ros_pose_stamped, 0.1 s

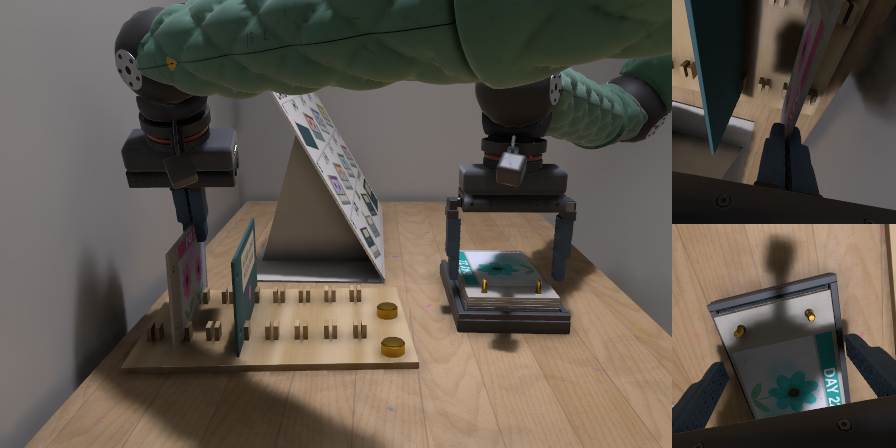R 579 -41 855, 0 0 -100, 100 0 0, 110. L 939 -22 905, 4 -38 -92, 100 8 0, 2. Base. Camera 732 635 1092, 6 -96 -26, -100 -6 -1
right_pose: {position: {x: 0.5791, y: -0.0407, z: 0.8548}, orientation: {x: -0.707, y: -0.707, z: -0.001, w: 0.002}}
right_gripper: {position: 0.1098}
left_pose: {position: {x: 0.9391, y: -0.0218, z: 0.9054}, orientation: {x: 0.665, y: 0.720, z: -0.131, w: 0.146}}
left_gripper: {position: 0.0020}
base: {forward: 0.0000, left: 0.0000, turn_left: 0.000}

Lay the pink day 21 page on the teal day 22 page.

right_pose: {position: {x: 0.5832, y: -0.0394, z: 0.8855}, orientation: {x: -0.707, y: -0.707, z: -0.014, w: -0.011}}
left_pose: {position: {x: 0.9390, y: -0.0219, z: 0.9316}, orientation: {x: 0.665, y: 0.721, z: -0.131, w: 0.146}}
left_gripper: {position: 0.0000}
